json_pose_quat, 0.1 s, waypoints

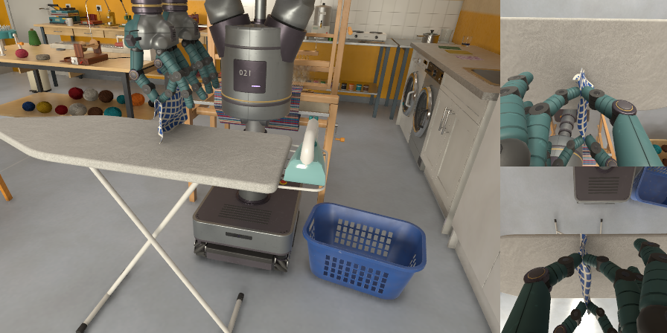R 507 -179 1044, 0 0 -100, 0 100 0, 0, tips 0 -18 230, 37 124 232, 0 10 230, -37 124 232. L 689 -176 1045, -1 1 -100, 1 -100 -1, 0, tips 0 9 231, 37 -124 232, 0 -19 233, -37 -140 226. Camera 1642 345 1340, -87 -19 -46, -23 97 3
{"right": {"position": [0.507, -0.179, 1.044], "rotation": [0.001, 0.000, -1.000, 0.001], "gripper": 0.000, "thumb": [0.000, -0.018, 0.230], "index": [0.037, 0.124, 0.232], "middle": [0.000, 0.010, 0.230], "ring": [-0.037, 0.124, 0.232]}, "left": {"position": [0.689, -0.176, 1.045], "rotation": [0.004, -1.000, -0.004, 0.003], "gripper": 0.000, "thumb": [0.000, 0.009, 0.231], "index": [0.037, -0.124, 0.232], "middle": [0.000, -0.019, 0.233], "ring": [-0.037, -0.140, 0.226]}}

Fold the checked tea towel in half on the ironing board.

{"right": {"position": [0.508, -0.157, 1.030], "rotation": [0.003, -0.004, -1.000, 0.001], "thumb": [0.000, 0.001, 0.221], "middle": [0.000, -0.016, 0.217]}, "left": {"position": [0.688, -0.154, 1.031], "rotation": [0.003, -1.000, -0.005, 0.002], "thumb": [0.000, -0.014, 0.219], "index": [0.037, -0.124, 0.233], "middle": [0.000, 0.016, 0.217], "ring": [-0.037, -0.142, 0.224]}}
